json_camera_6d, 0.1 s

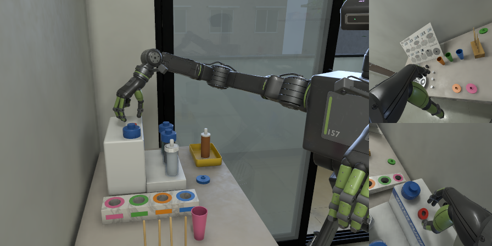R -191 -25 1053, 1 95 32, -79 20 -58, 46, tips 15 17 124, 23 78 126, 6 78 126, -10 40 66, -21 39 60. L 279 130 481, 0 95 32, 79 -20 58, 96, tips 15 12 123, 21 -106 124, 4 -106 125, -13 -107 122, -28 -104 102. Base. Camera 553, 0 -95 -32
{"right": {"position": [-0.191, -0.025, 1.053], "rotation": [0.612, 0.249, -0.750, -0.790, 0.203, -0.578], "gripper": 0.046, "thumb": [0.015, 0.017, 0.124], "index": [0.023, 0.078, 0.126], "middle": [0.006, 0.078, 0.126], "ring": [-0.010, 0.040, 0.066], "little": [-0.021, 0.039, 0.060]}, "left": {"position": [0.279, 0.130, 0.481], "rotation": [-0.614, -0.249, 0.749, 0.790, -0.198, 0.581], "gripper": 0.096, "thumb": [0.015, 0.012, 0.123], "index": [0.021, -0.106, 0.124], "middle": [0.004, -0.106, 0.125], "ring": [-0.013, -0.107, 0.122], "little": [-0.028, -0.104, 0.102]}, "base": [0.000, 0.000, 0.000]}

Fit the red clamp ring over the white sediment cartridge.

{"right": {"position": [-0.191, -0.018, 1.056], "rotation": [0.612, 0.249, -0.750, -0.791, 0.202, -0.578], "gripper": 0.045, "thumb": [0.015, 0.018, 0.124], "index": [0.023, 0.077, 0.126], "middle": [0.007, 0.077, 0.126], "ring": [-0.010, 0.040, 0.066], "little": [-0.021, 0.039, 0.059]}, "left": {"position": [0.279, 0.130, 0.481], "rotation": [-0.613, -0.250, 0.749, 0.790, -0.197, 0.581], "gripper": 0.096, "thumb": [0.015, 0.012, 0.123], "index": [0.021, -0.106, 0.124], "middle": [0.004, -0.106, 0.125], "ring": [-0.013, -0.107, 0.122], "little": [-0.028, -0.104, 0.102]}, "base": [0.000, 0.000, 0.000]}
